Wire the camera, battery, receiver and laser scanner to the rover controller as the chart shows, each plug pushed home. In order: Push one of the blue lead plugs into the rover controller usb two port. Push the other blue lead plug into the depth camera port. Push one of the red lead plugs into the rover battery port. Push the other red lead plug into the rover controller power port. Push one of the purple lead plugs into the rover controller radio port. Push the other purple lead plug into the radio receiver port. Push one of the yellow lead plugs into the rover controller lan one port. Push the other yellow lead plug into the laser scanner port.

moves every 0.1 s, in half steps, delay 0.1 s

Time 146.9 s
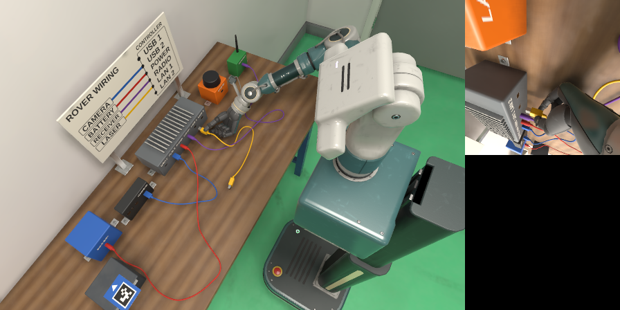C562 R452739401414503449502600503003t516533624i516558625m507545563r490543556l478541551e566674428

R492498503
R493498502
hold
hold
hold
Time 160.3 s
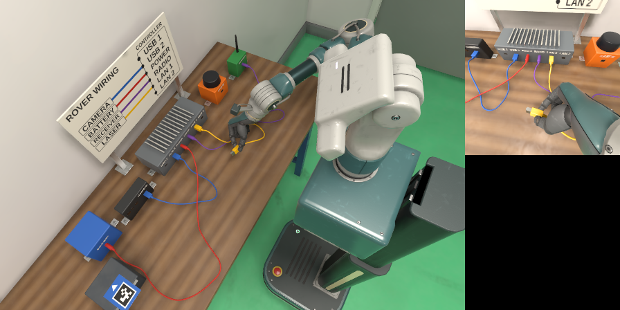C562 R482727380491580441437541566002t516534625i516558626m507545563r490542556l478541551e575668429

R522480576468542478500t501509498i501491497
R521482577467542480500
R515490577467542483500
R510498578466542487500
R504506578463542490500
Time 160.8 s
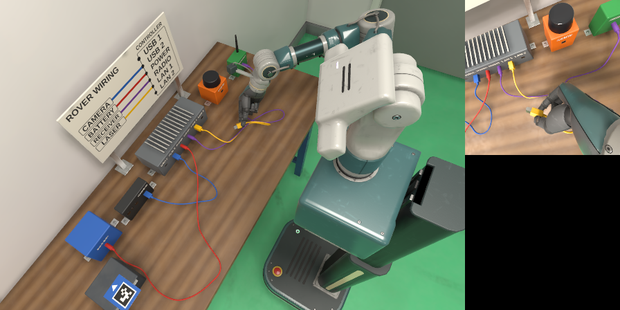C562 R486722399479565427471568568003t516534625i516558626m507545563r490542556l478541551e585661428

R500510579463544493500
R498514578463544496500
R498516578463542498500
R498514578463542501500t501511496i502488496
R497516577463544504500t501513496i502487496
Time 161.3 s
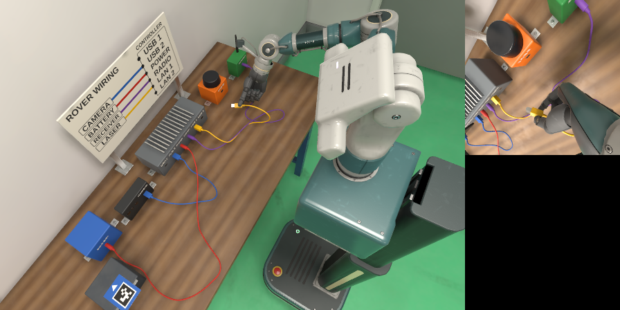C562 R485725422448537423501590543003t516534625i516558626m507545563r490542556l478541551e588661427

R497518571463544507500t502515495i503485494e494510500
R496522562465542508500t502516495i503483494
R493532546469538510500t502518494i503482493
R491544524473532511500
R489540509480526509500
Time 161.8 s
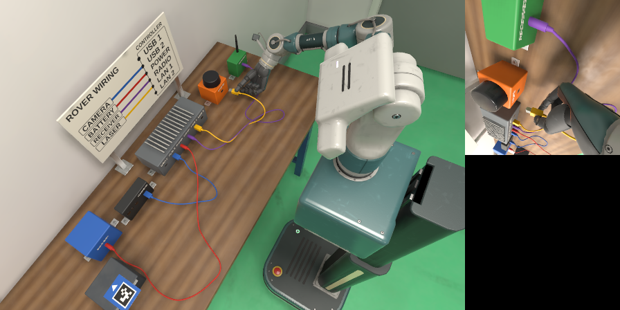C562 R482731439420510440505599511002t516534625i516557626m507545563r490542556l478541551e586665427

R492530503486520506500t502515495i503485494r500501499
R496516499493510504500t501510497i502490496m500500499
Rt501508498i501492497
Rm500500501
R500498497m500500501r500500501
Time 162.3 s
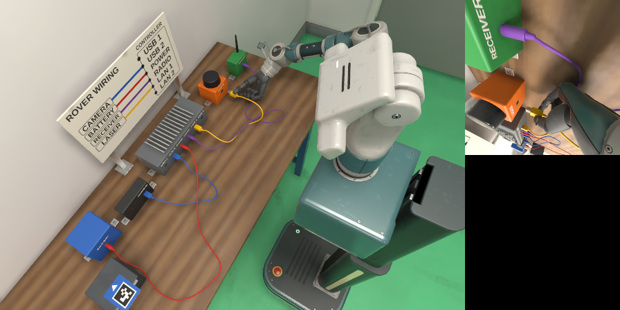C562 R481736441414501449501600502002t517534625i516558625m507545562r490543556l478541551e585670426

hold
R499500499
R489506500
R480512503501500501500
R480508503
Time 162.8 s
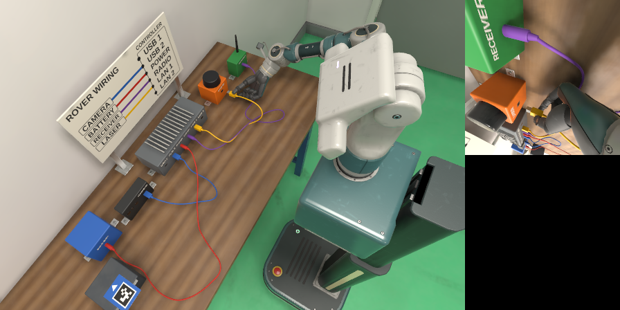C562 R479737441414502449501600502003t517533625i516558625m507545563r490543557l478541551e584671426

R487502505
R490498505
R492498503
R494498500
hold
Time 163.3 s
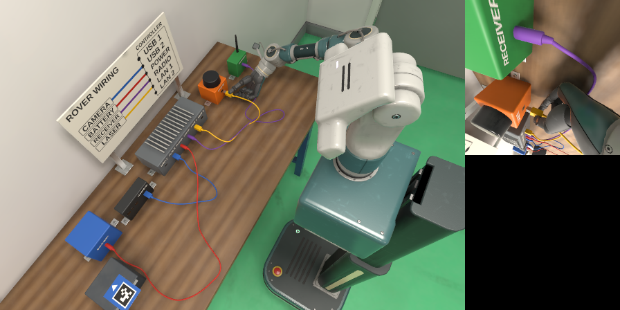C562 R476738443414501449500600502003t517533625i516558625m507545563r490543557l478541551e580673426

R500498497
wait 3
R499498499
R496498502
R494498503
R493498502
R493498502
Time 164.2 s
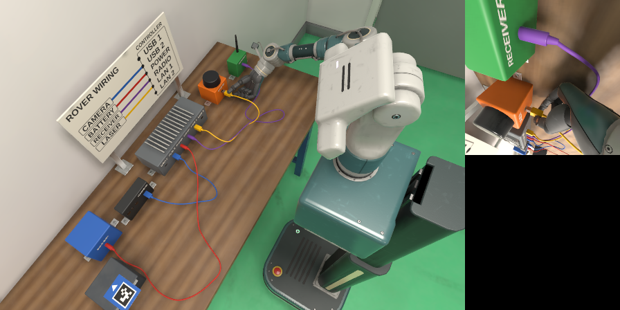C562 R475738444414501449500600502003t517533625i516558625m507545563r490543557l478541551e579674426

R493498502
hold
Rt501510497i502490497
Rt501511496i502488496
Rt501513496i502487495r500500499
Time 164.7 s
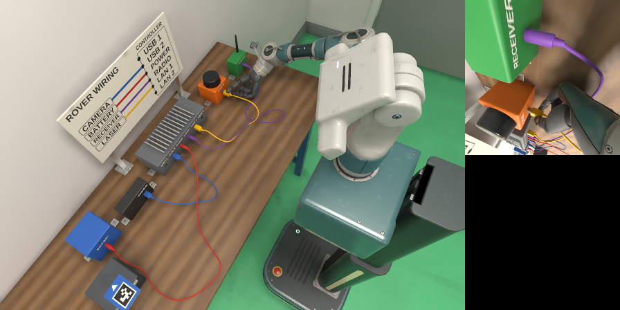C562 R474739444414502449501600502003t516534625i516558625m507545563r490543557l478541551e577674427

Rt502514496i503485495
R499496499t503519494i504481493
R496496502t504527489i505473487
R492494503i503471485
R489492503t503526489i503470485
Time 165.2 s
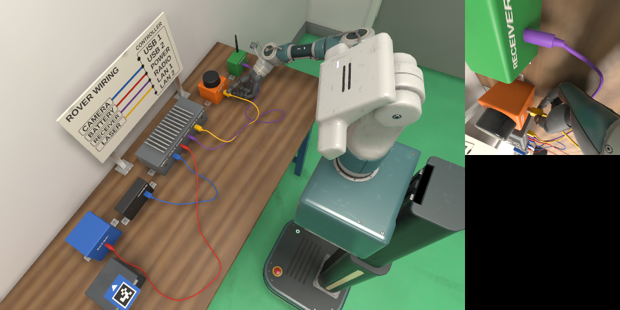C562 R474739444414502449501600502001t516536624i519558626m507545563r490543556l478541551e577674427

R489492503m500500499
R489492503t504527488i505471486
R489490503
R489492503501502501500
hold
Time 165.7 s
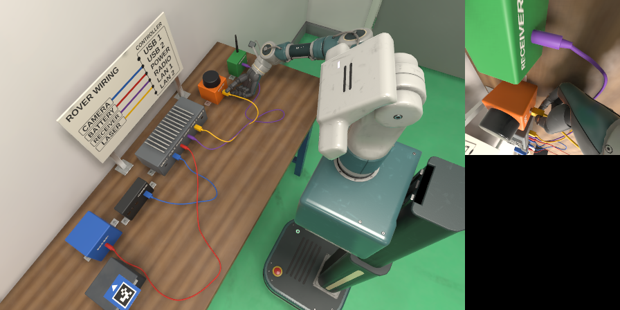C562 R472738445414502449501600502001t515536624i516558626m507545563r490543556l478541551e576675427

Rt506526489
hold
hold
R489492503
R485490505
R483490506
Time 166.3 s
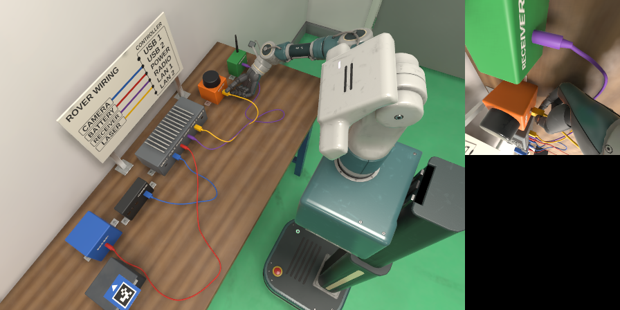C562 R472738445414502449501600502001t515536624i516558626m507545562r490543556l478541551e575675427

R480490506
hold
R487490502
hold
hold
R493492499
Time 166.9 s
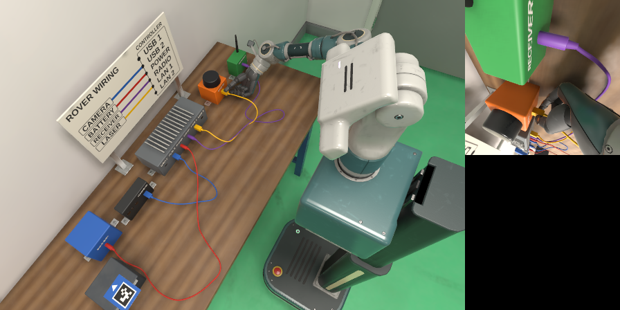C562 R471738446414502449502600502001t515536624i516559626m507545562r490543556l478541551e574675427

R497494497
R501496496
R505498494
hold
Rt504520492i504477490
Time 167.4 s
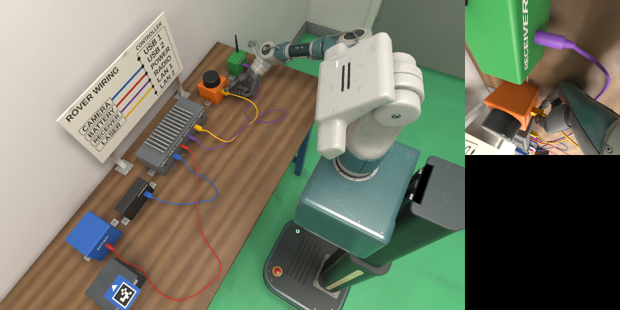C562 R472738446414502450501600503001t517536624i516558626m507545562r490543556l478541551e576675427

Rt501507498i501492498
Rt499500500i500501500
Rt499499500i500501500
Rt500499500i500501500
Rt500498500i500501500
Rt499495499i499505499m500500502r500499501l500499501
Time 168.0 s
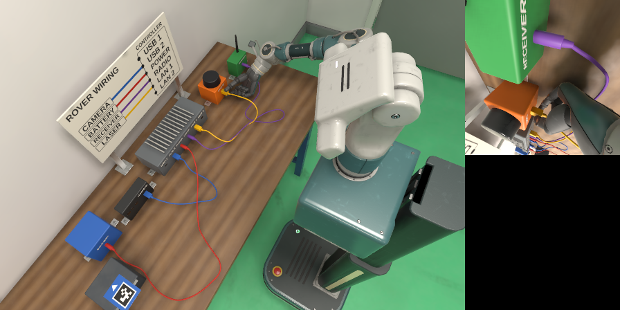C562 R472738445414502450500600503004t517533625i516561626m507545562r490543556l478541551e576675427

Rt499494500i499506499r500498504l501498503
Rt499496500i499504499m500499507l500498505
Rm500499504r500499507
Rm500499507l500500502
Ri500499500r500500504l501500502
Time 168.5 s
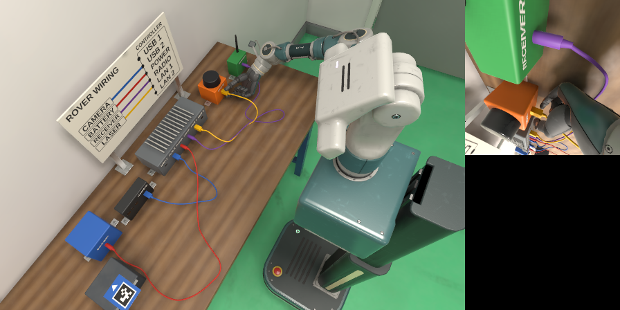C562 R472738445414502450500600503012t516528624i515567625m507544568r490540563l478539556e576675427

Rm499500505r500500502
Rl500500502
Rl500500502
hold
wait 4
R517494505
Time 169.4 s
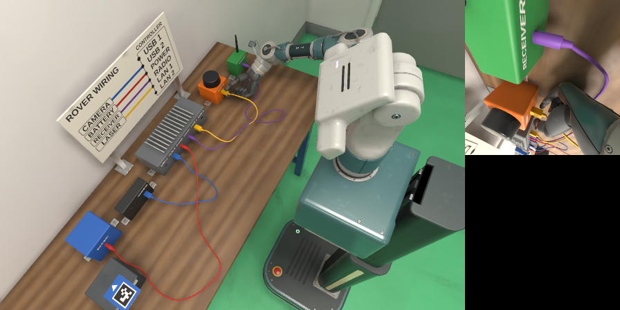C562 R472738445414502450500600503012t516528624i515566625m506543574r490540566l479539559e576675427

R532490513503500500500
R533480512507500496500
R524466503514500491500
R517442497525500482500
R515426490536500476500
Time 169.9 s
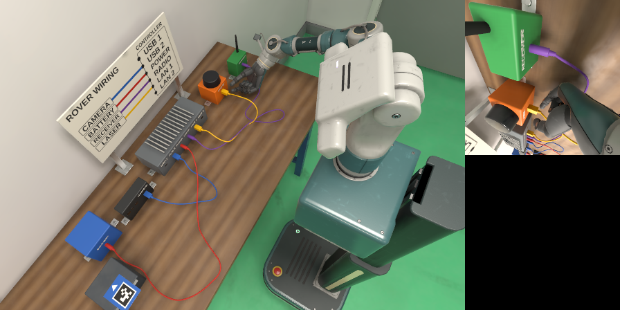C562 R478733448414510450505599510012t516528624i515566625m506543574r490540566l479539559e582670427

R515416487542500473500
R521418484540500472500
R533426473540500472500
R548432460542500473500
R566438447544500473500
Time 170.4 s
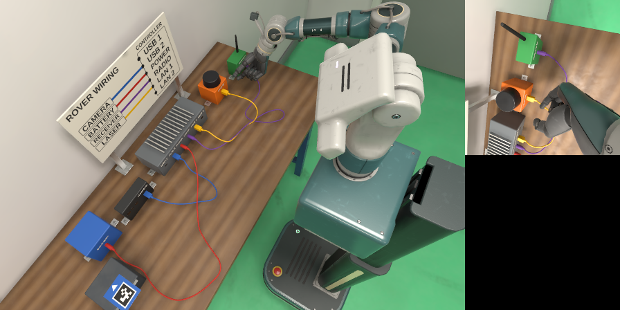C562 R485714444421547461528585545012t515528624i515566625m506543574r490540566l479539559e592655426

R579444437544500473500
R574452438540500475500
R563460447532500478500
R545472460522500482500
R529482472515500487500
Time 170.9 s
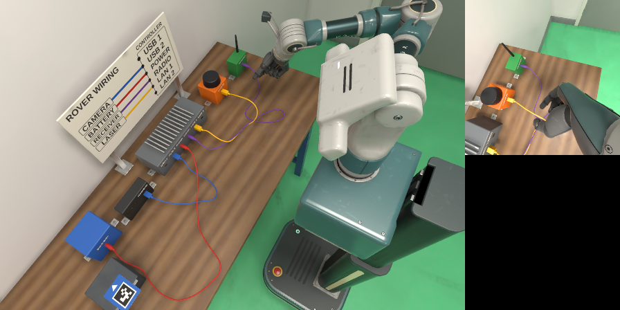C562 R503701432434573483544556571012t515528624i515566625m506543574r490540566l479539559e605648420

R515492484
R504498493503498497500
hold
hold
hold
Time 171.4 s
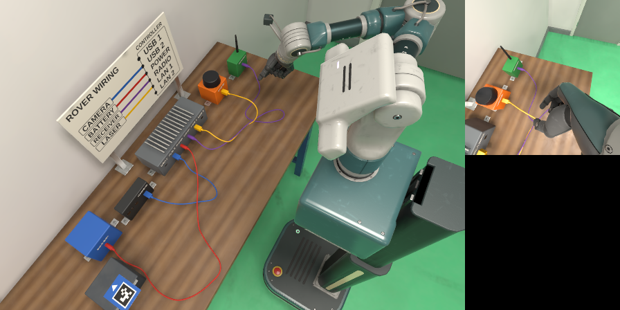C562 R506699430437577487546550574012t515528624i515566625m506543574r490540566l479539559e607647419

hold
R501500496
hold
hold
hold
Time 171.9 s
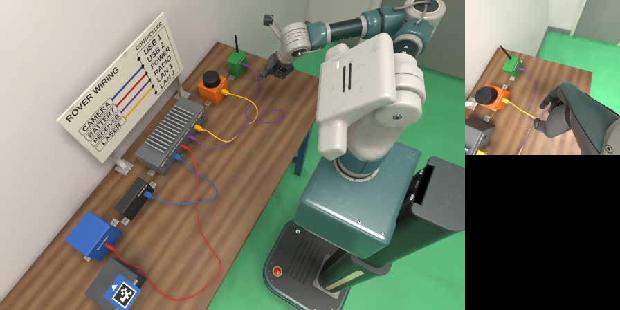C562 R506699429437577487546550574012t515528624i515566625m506543574r490540566l479539559e607647419

hold
hold
hold
hold
hold
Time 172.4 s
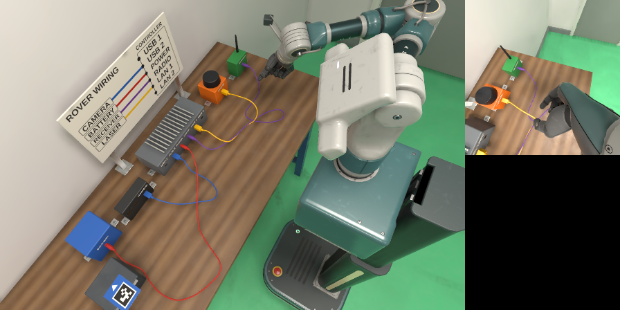C562 R506699429437577487546550574012t515528624i515566625m506543574r490540566l479539559e607647419

done
